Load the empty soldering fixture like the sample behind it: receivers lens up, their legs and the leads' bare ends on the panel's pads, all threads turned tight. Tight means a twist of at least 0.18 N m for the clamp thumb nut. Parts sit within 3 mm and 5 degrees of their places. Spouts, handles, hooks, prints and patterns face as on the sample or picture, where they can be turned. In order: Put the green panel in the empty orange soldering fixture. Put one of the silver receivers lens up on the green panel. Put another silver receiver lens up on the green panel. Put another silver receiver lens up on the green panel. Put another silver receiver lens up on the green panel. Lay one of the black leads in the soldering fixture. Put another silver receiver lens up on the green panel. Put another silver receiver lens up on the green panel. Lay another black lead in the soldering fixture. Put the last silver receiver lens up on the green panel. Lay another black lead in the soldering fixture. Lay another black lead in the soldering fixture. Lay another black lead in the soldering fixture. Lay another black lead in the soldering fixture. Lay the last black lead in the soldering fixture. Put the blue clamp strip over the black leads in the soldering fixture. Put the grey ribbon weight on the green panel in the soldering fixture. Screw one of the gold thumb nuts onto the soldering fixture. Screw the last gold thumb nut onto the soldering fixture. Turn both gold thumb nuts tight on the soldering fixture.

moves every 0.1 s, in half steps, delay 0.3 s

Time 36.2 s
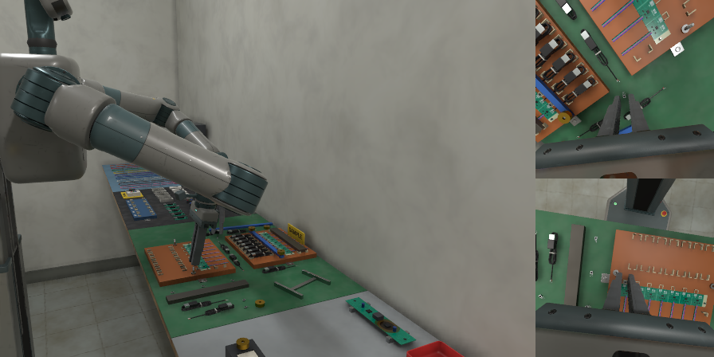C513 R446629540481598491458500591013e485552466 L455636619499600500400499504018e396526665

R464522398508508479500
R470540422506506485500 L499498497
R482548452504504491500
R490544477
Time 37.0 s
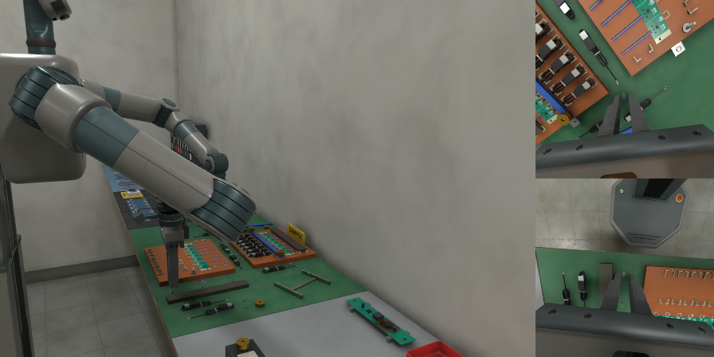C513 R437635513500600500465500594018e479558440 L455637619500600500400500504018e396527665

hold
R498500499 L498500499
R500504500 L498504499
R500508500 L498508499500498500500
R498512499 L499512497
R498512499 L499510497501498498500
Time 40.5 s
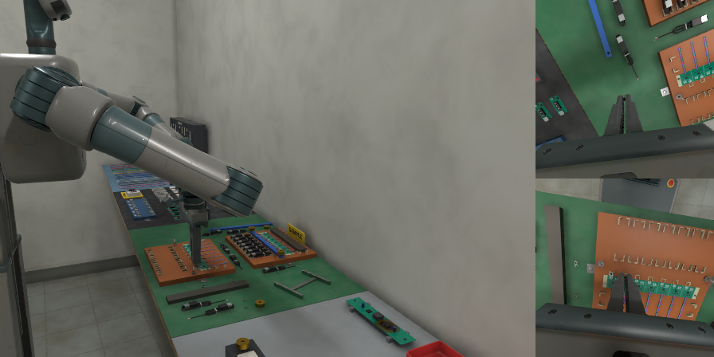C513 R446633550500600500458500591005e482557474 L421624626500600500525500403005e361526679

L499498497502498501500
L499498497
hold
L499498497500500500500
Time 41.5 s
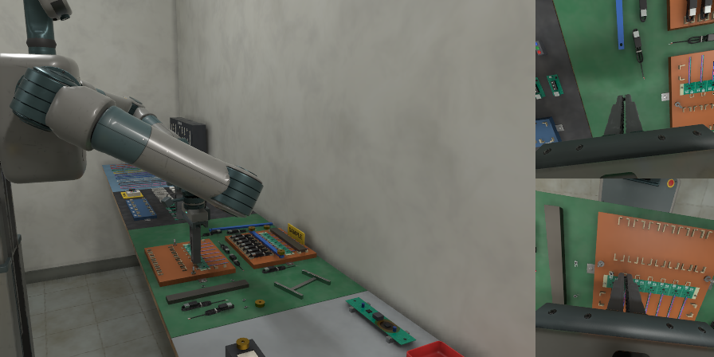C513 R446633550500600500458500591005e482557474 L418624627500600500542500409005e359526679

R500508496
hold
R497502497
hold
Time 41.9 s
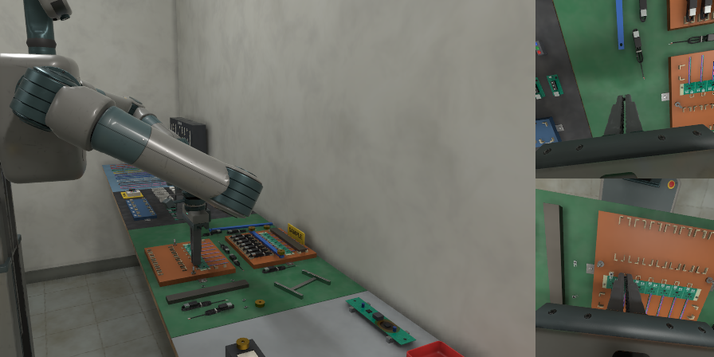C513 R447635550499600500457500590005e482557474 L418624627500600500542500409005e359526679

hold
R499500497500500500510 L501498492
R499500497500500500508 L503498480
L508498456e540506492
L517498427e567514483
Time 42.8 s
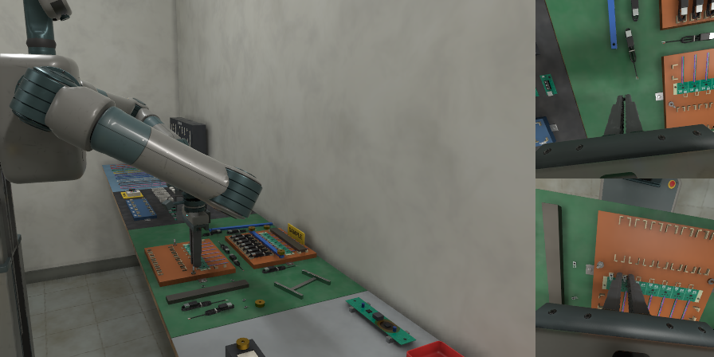C513 R446636550500600499457500590013e482557474 L420624621500600500542500409005e364528678

R511458459 L527510373e608548430
R519472433500504500500 L521532401e582550437
R529488408500506500500 L515546433e550546453
R535496393500506500500 L505548464
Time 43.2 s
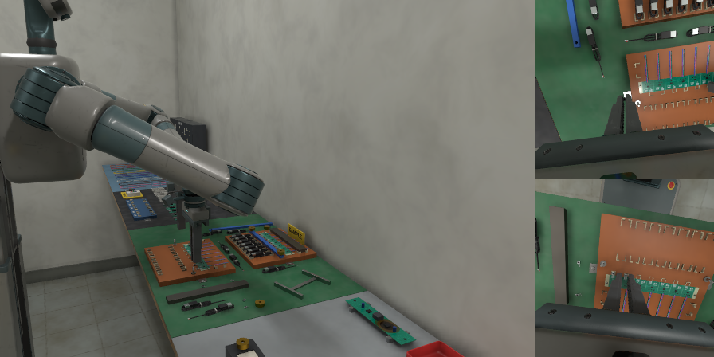C513 R447631549500600500457500590013e483555473 L426624597500600500542500409005e386535668

R534510395500506500500 L502534484
R527530414 L500518496
R517544440498504499500
R508546467
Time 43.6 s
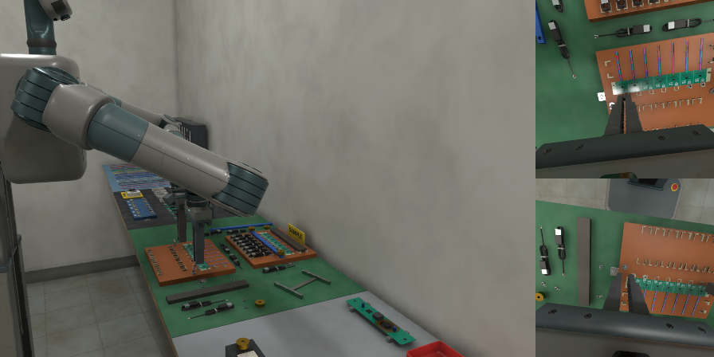C513 R452628534500600500460499592013e485551457 L429631583499600500542500409005e397543659

R503536486 L497500501
hold
hold
hold
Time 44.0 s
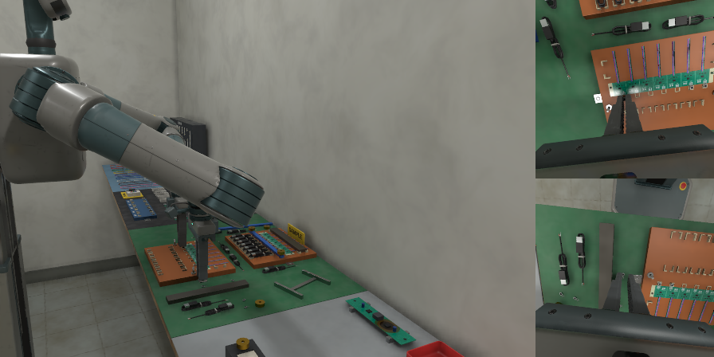C513 R456634522500600500462500593013e483552443 L429633583500600500542500409005e397545658

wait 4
L497498501
hold
hold
hold
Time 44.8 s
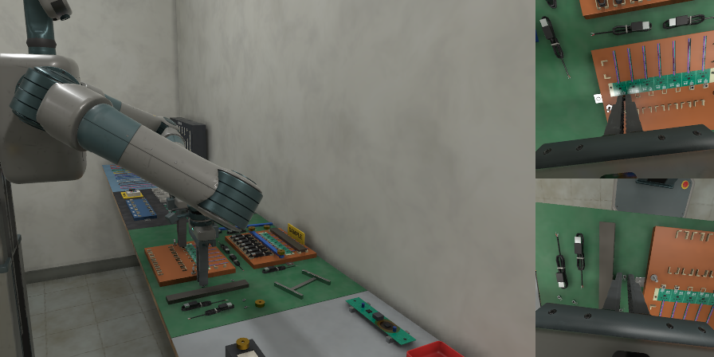C513 R456637522500600500462500593013e482553443 L429634583500600500542500409005e397545658

R499500497 L500500500
R499502497 L501502498
R499506497 L501506498501500498500
R498508499 L501510498
R498510499 L499510497
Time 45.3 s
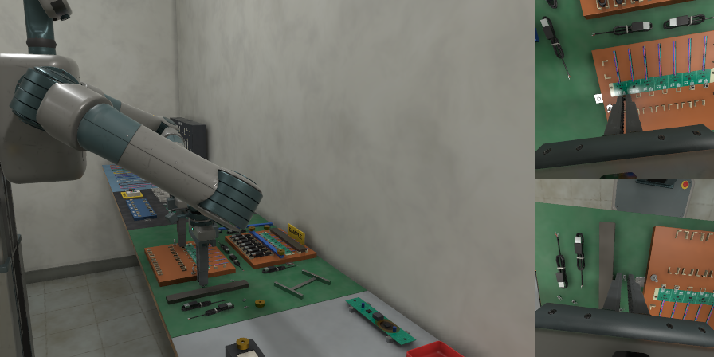C513 R456637522500600500462500593013e482553443 L429634583500600500542500409005e397545659

R498510499
R498508499 L496502499
hold
R498502499
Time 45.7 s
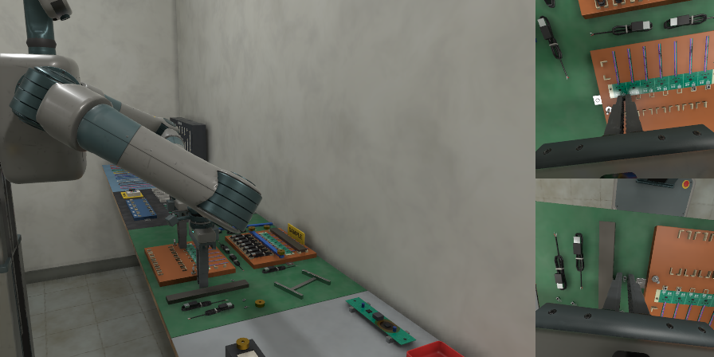C513 R456638522500600500462500593013e482554443 L429635583500600500542500409005e397546658

hold
R498500499501500498487 L496502499500500500510
L496502499500500500508
R498498499
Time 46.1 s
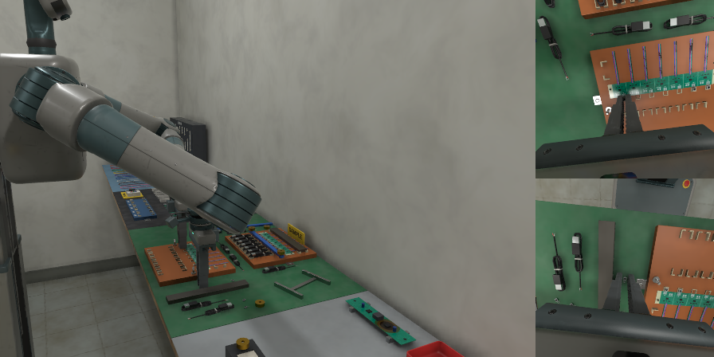C513 R456639522500600500462500593013e482554443 L429635583501600500542500409005e397546658

hold
R498492499 L500492500
R498478499 L503486499
R499460504 L515482501
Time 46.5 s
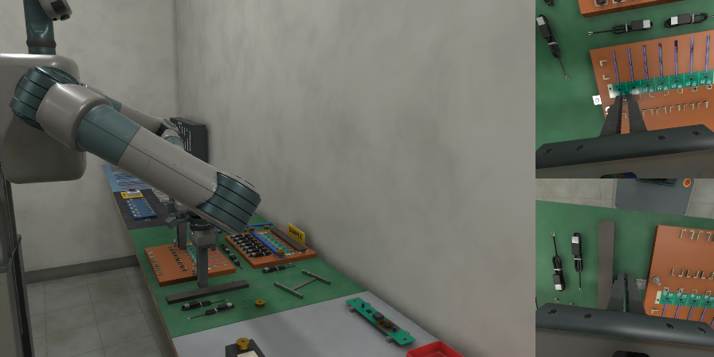C513 R456639522501600500462500593005e481554443 L429636583501600500542500409013e397546658

R496440509 L532488501
R491436524 L558494505500502500531e528482489
R481450544499498502500 L585498507e539480481
R471472570499496502500 L607498511500504500500e547480473
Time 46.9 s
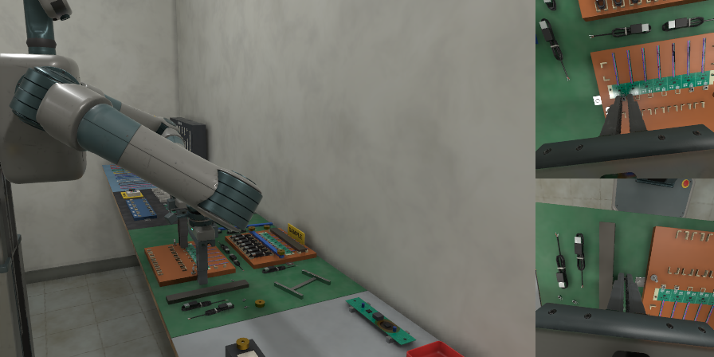C513 R456635522501600500462500593005e482553443 L431634583501600500542500409013e397545658

R461488596 L620498512e552484464
R455496611500496500500 L618496511500504500500e550486464
R453498617501494498500 L602496509e543492465
R457502601 L574500507e532496472
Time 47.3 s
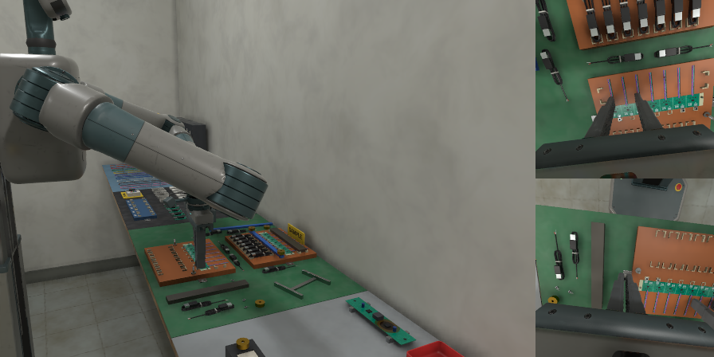C513 R453627531500600500461500592005e485550451 L446634584500600500541500409044e403542655

R464512583502496501500 L548502503e521500480
R475524555 L525502501e513498488
R484534530502498501500 Le504502495
R493530512
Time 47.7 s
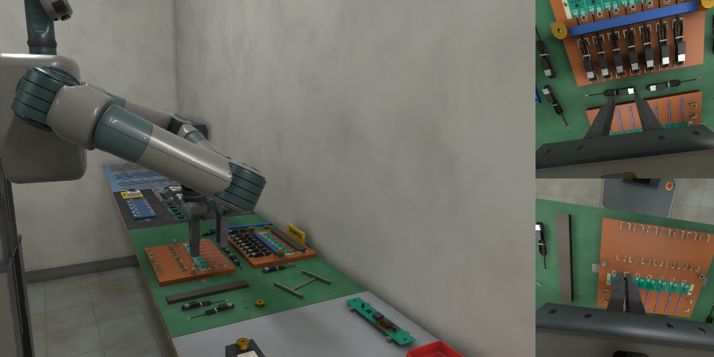C513 R445628550500600499459501591005e484554474 L463634586499600500540500408044e411540649

L499500497
hold
hold
hold
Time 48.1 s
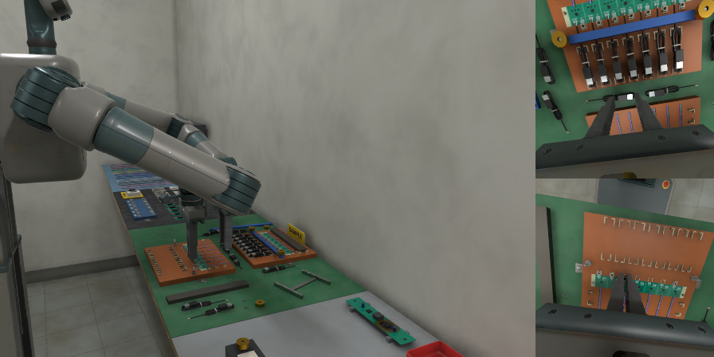C513 R443633556500600500458500591005e481558481 L466634586500600500539500408044e413540647

R498500499
R496504499 L501502498
R497508497 L501506498498502499500
R497510497499500497500 L503508499
R499510497 L500510500
L500510500
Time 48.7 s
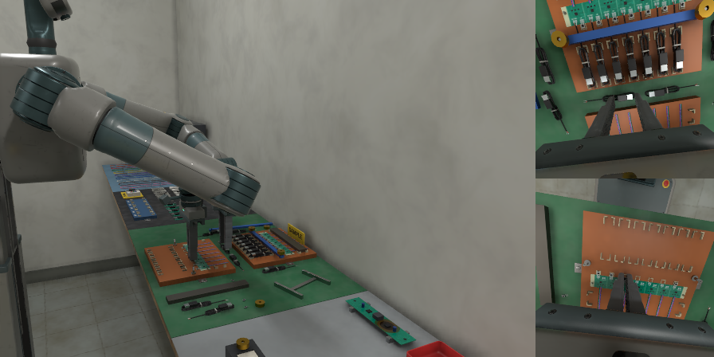C513 R443634556500600500458500591005e481558481 L466635586500600500540500408044e413541647

R498504499500500500500 L498508499
L499506497
hold
R497502497500500500510 L499500497500500500460
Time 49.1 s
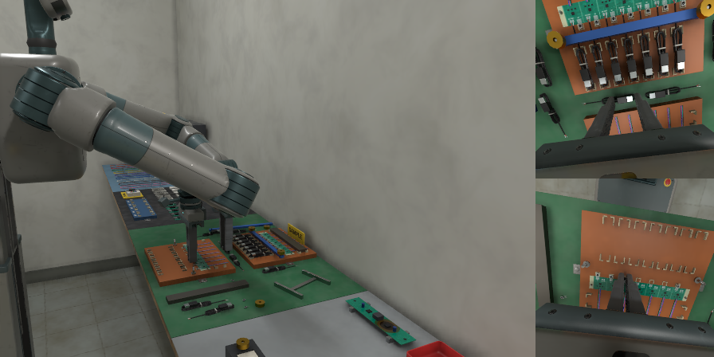C513 R442635556501600500458501591005e480559481 L466637586500600499539499408044e412542647

R497502497500500500508 L498498499500500500460
L498498499500500500467
hold
R498498499 L498496499
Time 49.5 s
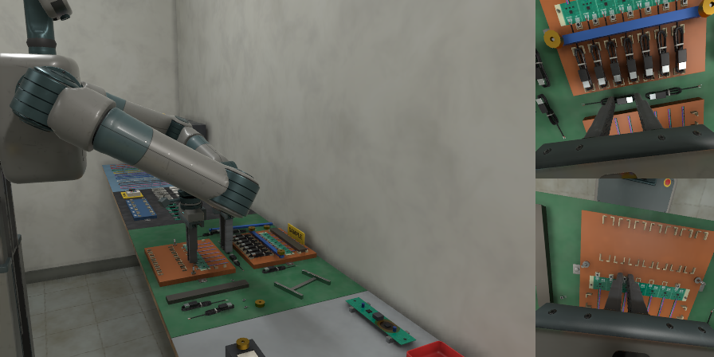C513 R442636556500600500458500591015e480559481 L466638586500600499539499408033e412543647

R498486499 L498484499
R501474498500502500500 L498470499
R507468492500510500500 L498446499
R517472483500522500505 L498432499
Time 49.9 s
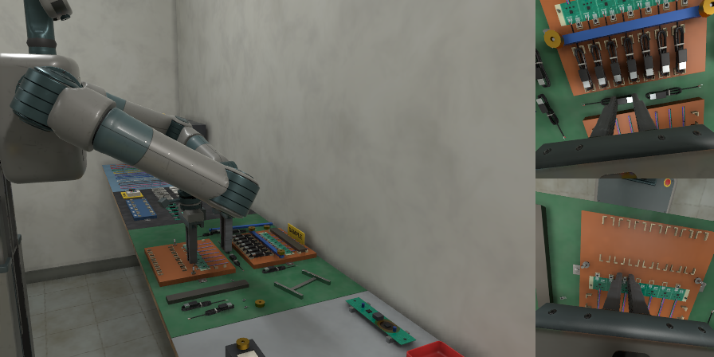C513 R442636556500600500458500591013e480559481 L466637586500600499539499408033e412542647

R533482474500542500500 L499436497
R549490463500560500500 L497456497
R567498449500576500500 L499476497
R582498437500584500500
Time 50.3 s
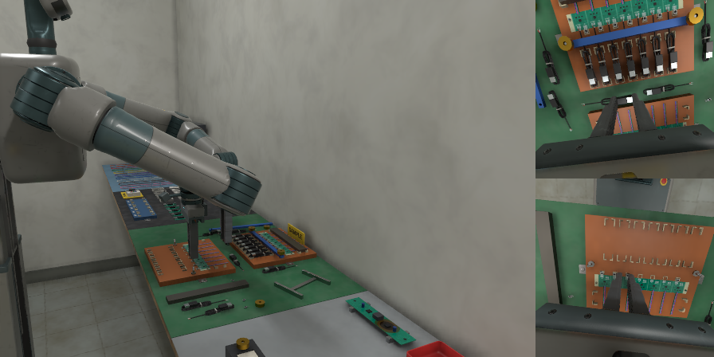C513 R444631554500600500465500594018e481557480 L466628586501600499539499408033e412538649

R594500429501588498500
R596498428501588498500
R588500433501586498500
R576500441500580500500
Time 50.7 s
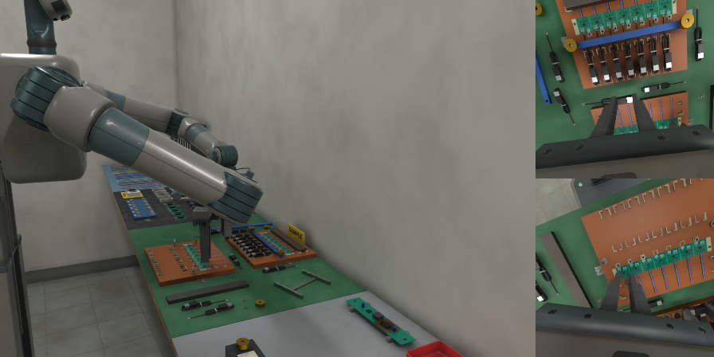C513 R457630545500600500511500599018e482558467 L466624586500600499539499408033e413535649

R558508454500568500500
R543518465500554500500
R525530480501534498500
R512532490499518497500
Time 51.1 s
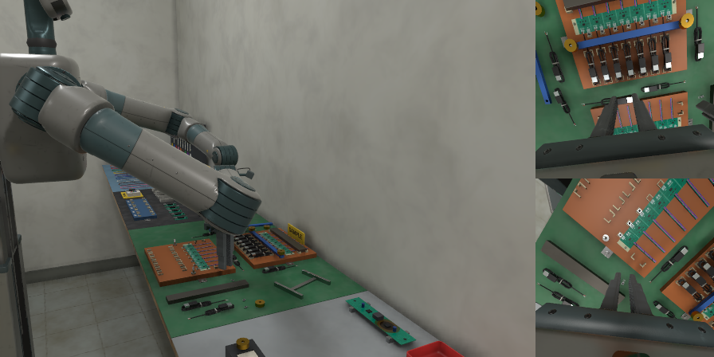C513 R473631533500600500563500578018e481558449 L466624586500600499539499408033e413535649

R501524496
hold
hold
hold
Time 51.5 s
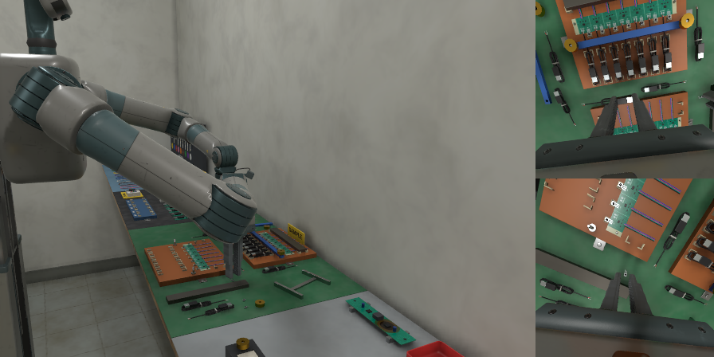C513 R477636530500600500574500567018e479560446 L466624586500600499539499408033e413535649

R497500501502502501500 L491498507500508500500
R499504502 L479498516500520500500
R499510502 L460498532500540500500e473482530
R497512501500502500500 L441498548500558500500
R497510501 L418498569500576500500
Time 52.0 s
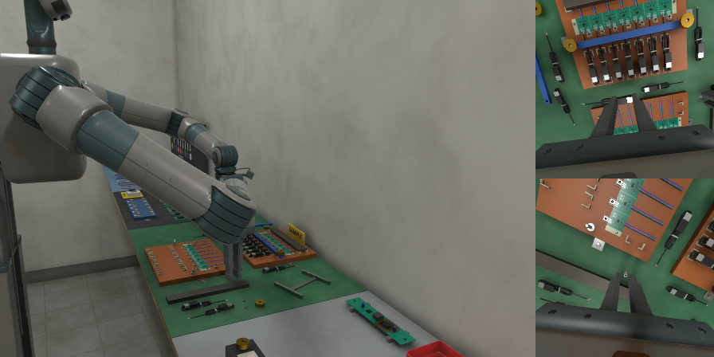C513 R477637530500600500575500567018e479561446 L466624586500600499538499407033e412535650

R497508501 L397498585500590500500
L384498597500596500500
R498500499500500500482 L378498601502598501500e385460576
L378498599501598503500e382458568
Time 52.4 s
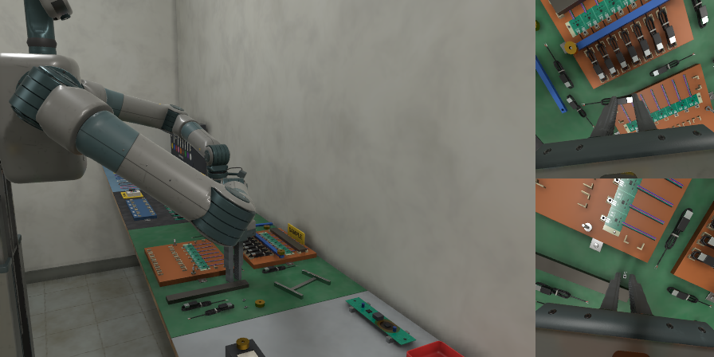C513 R477639531500600500576500566018e478561446 L457624594500600500507500400033e405532657

R499498497 L384498595501598503500e378458560
L400498582499592502500e390464546
R499498497 L417498567500580500500
R499486497 L442498546502560501500
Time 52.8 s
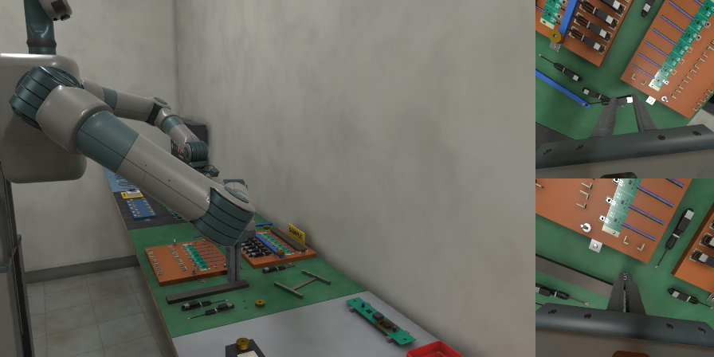C513 R477639531500600500576500565005e478562446 L434624614501600500443500418033e378523674

R498472499 L461498530502540501500
R495454502500508500500 L482498514501522503500
R488448508500518500500
R476458517500540500500 L498498499
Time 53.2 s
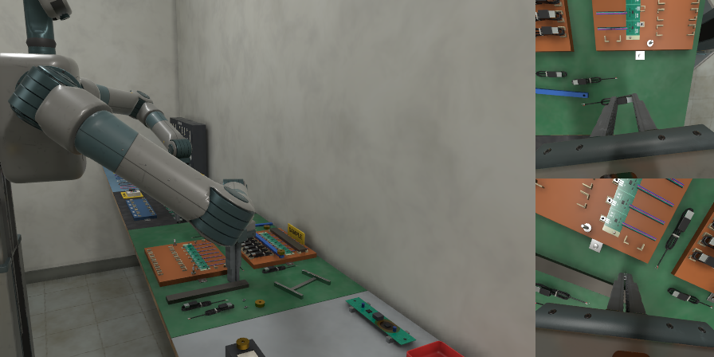C513 R477638531500600500576500565005e478561446 L420624626501600500412500452033e364519679

R463476529500560500500
R445490543500582500500
R432496555500596500500
R419498565500604500500
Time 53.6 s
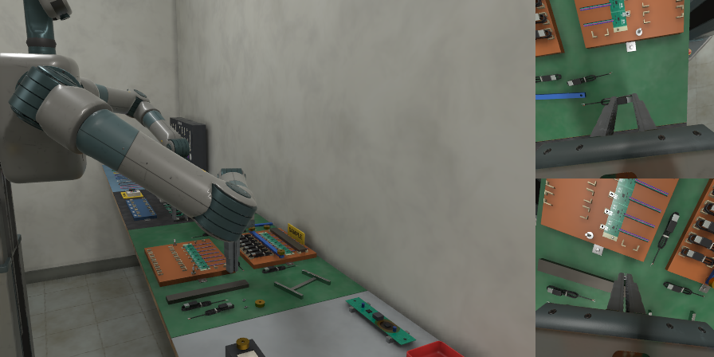C513 R475631532500600500582500557005e479560447 L418624627499600500409499458033e363519679

R411498571500606500500
R407498574501608498500 L499498497501500498500
R407498574501608498500
R414498568500606500500e461538590
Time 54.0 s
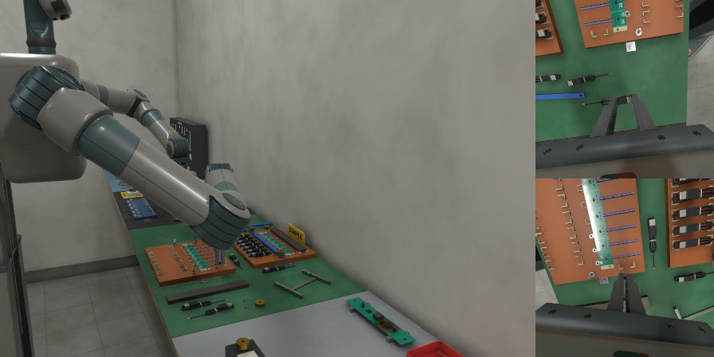C513 R464630541500600500600500506005e475569457 L418624627499600500409499457033e363519679

R424498559500602500500e489502579
R442500546500590500500e510478564
R457504533500574500500e512476547 L501498498
R473514520502550501500e508484529
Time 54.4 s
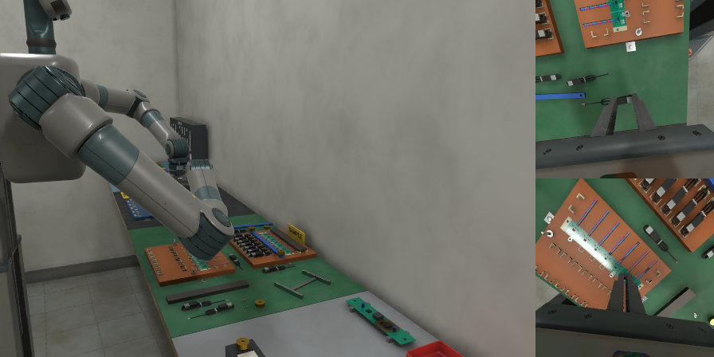C513 R448630555500600500582500443005e465581474 L418624627500600500409500458033e363519679

R483520511502528501500e506490513
R490518503e503496503
hold
R499502497
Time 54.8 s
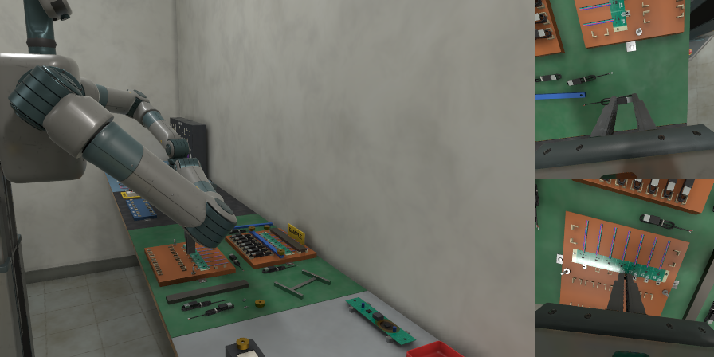C513 R440631562500600500547500412005e467577483 L418624627500600500409500457033e363519679

hold
hold
hold
hold
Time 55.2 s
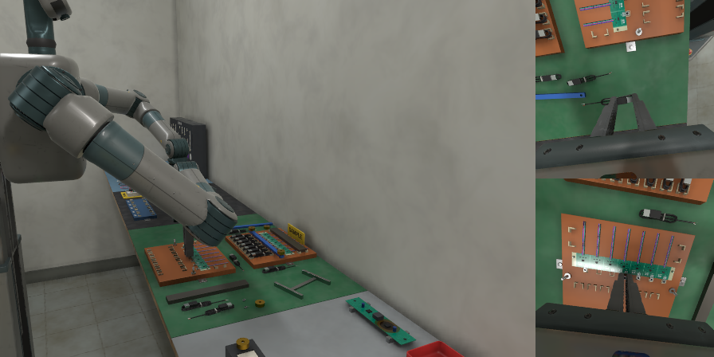C513 R439633563500600500543500410005e467577483 L418624627500600500409500457033e363519679

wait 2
R501500496
R501504496500502500500
R501508498
R499510497
R497508497
R497506497
hold
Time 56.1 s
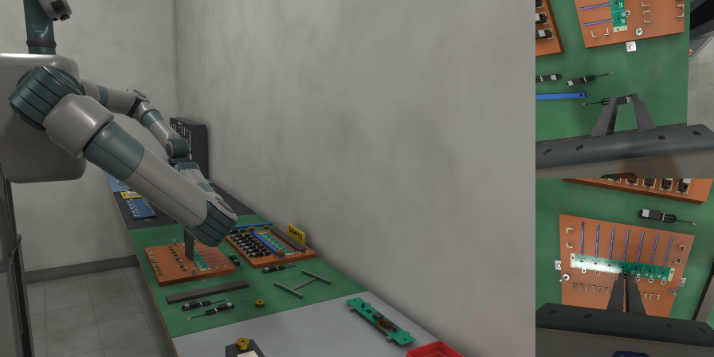C513 R439634563500600500542500409005e467577483 L418624627500600500409500457033e363519679

L500498496
L498498484
R497502497499500502510 L494498466
R497502497499500502508 L485498432
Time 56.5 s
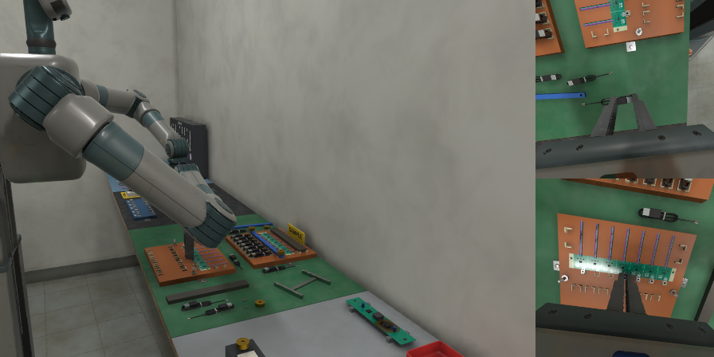C513 R439635563500600500542500409005e467578483 L418624627500600500409500457033e363519679

L478498402e561522481
L472498371
R501498498 L469496353
R501490496500498500500e509488504 L467498346
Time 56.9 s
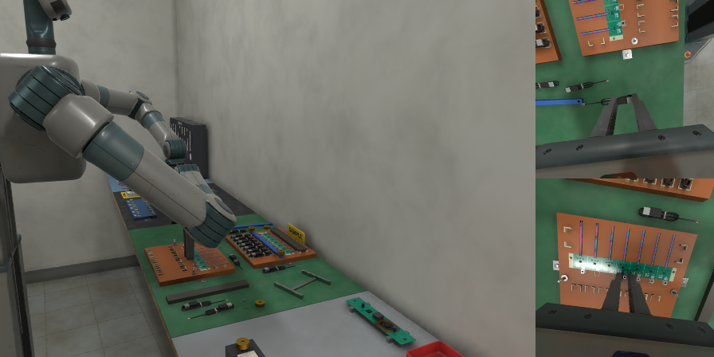C513 R439636562500600500542500409015e467578483 L416624617500600500410500457033e369522678

R505484493500496500500e521476502 L468498349
R514484480500490500500e534462490 L471504369
R524490464500484500505e536462469 L476510394
R542494441500474500500e538462440 L485522432
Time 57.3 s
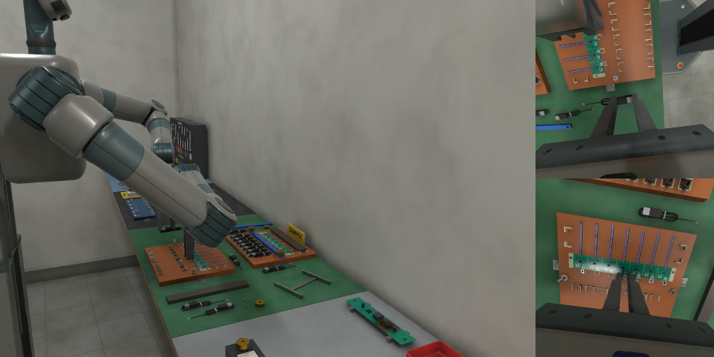C513 R439635562500600500543500410013e468576483 L411624591500600501409501457033e388532668

R558498422500466500500e539460414 L491528462
R575498400500460500500 L495522485
R589498386500458500500
R595498376500456500500
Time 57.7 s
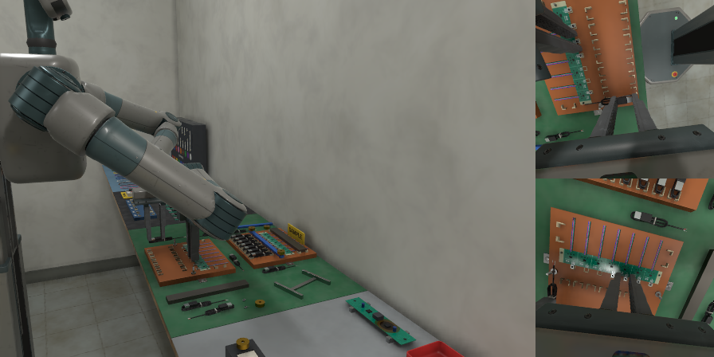C513 R444634555500600500553500415018e473571478 L408627578500600500410500457033e398540660

R597498370500456500500
R599498371500456500500
R596498372500456500500
R590498383500456500500
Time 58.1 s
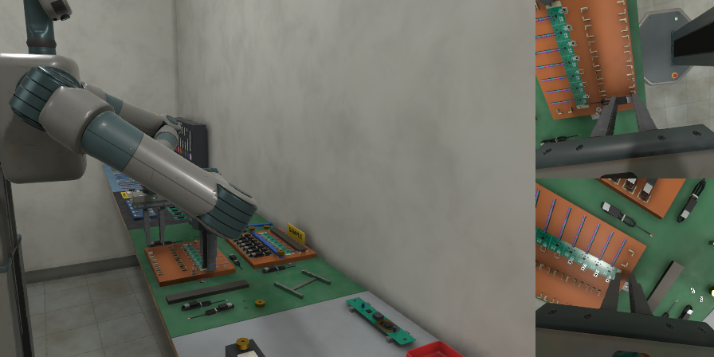C513 R460633535500600500573500432018e479562457 L408629576500600500410500457033e399543658

R579498395500458500500e492444405
R564500417500462500500e492454431
R548502437500470500500e493466452
R530512460498480499500
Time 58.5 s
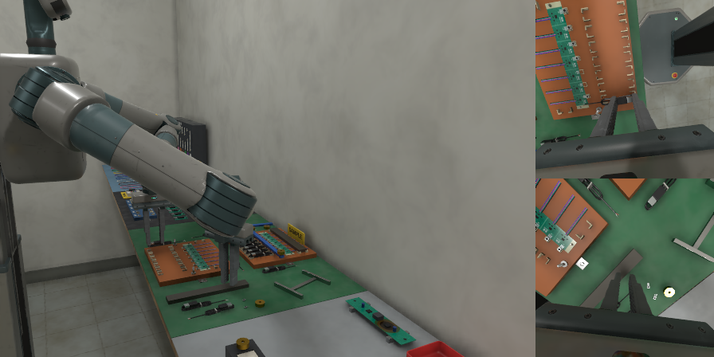C513 R477634513500600500589500454018e480552432 L408629576500600500410500457033e399543658

R518520477498490499500
R505518491
hold
R498500499
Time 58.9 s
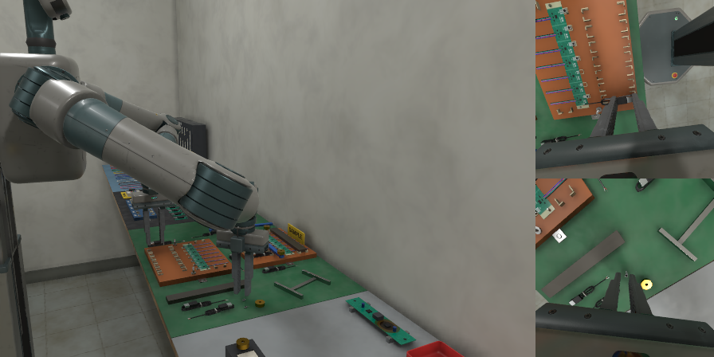C513 R486635503500600500595500470018e478545421 L408629576500600500410500457033e399542658

hold
hold
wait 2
R497498503 L497500501
hold
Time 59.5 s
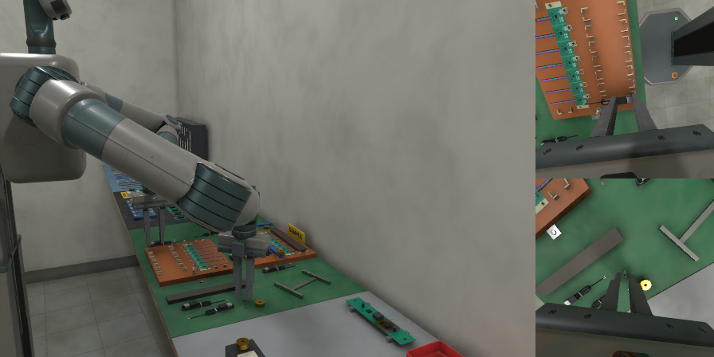C513 R486637502500600500596500470018e478545421 L408629576500600500409500457033e399542658

hold
L497500501
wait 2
R498500499 L498502499498500499500
R498504499 L500506500496500499500
R498508499 L500514500496502500500
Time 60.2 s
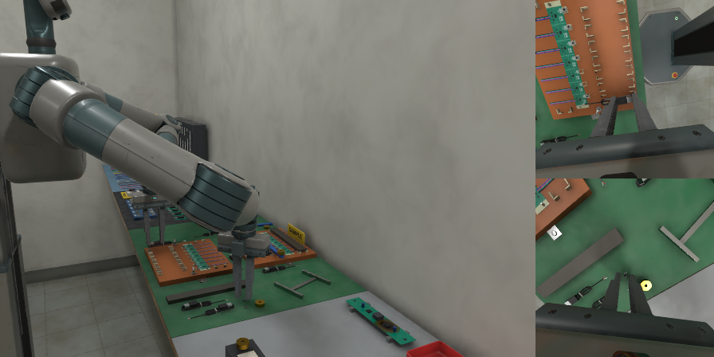C513 R486637502500600500596500470018e478546421 L408629577500600500409500457033e398543658

R497512501501500498500 L498520499496502500500
R497510501 L498520499
R498508499 L498516499
hold
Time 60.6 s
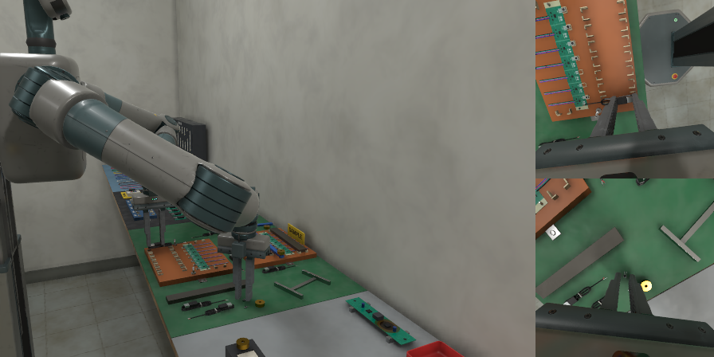C513 R486638502500600500596500470018e478546421 L408631577500600498409499458033e397543659

R498500499500500500482 L497502501501498498510
L497500501501500498506
L497500501500500500500
hold
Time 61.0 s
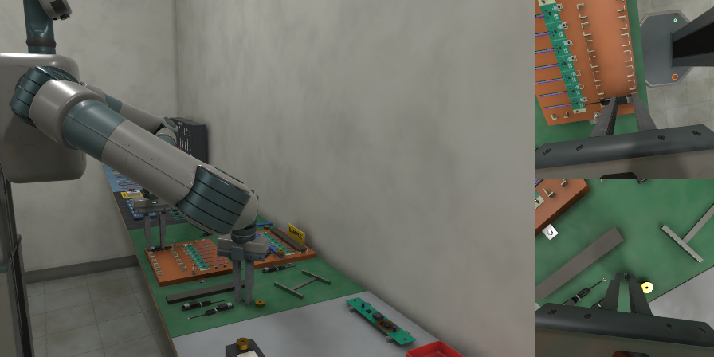C513 R486639502500600500596500470005e477547422 L408634577500600497409499458043e396545659

R497496501 L498496499
R497486501 L498486499
R497472503 L499474502500498500500e507480505
R489464513500506500500 L508468507500490500500e505472510
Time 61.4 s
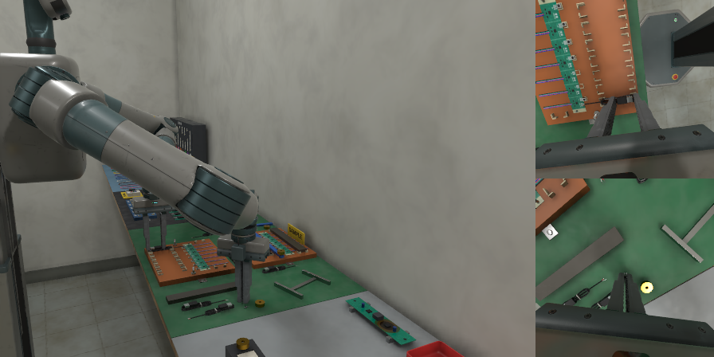C513 R486639502500600500596500470005e477547422 L408634577500600497409499458039e396545659

R477464527500512500500 L519468518500482500488
R458476553500520500500 L536478533500466500500
R439486580500528500500 L553488551501450498500
R422496603500536500500 L575496572501436498500
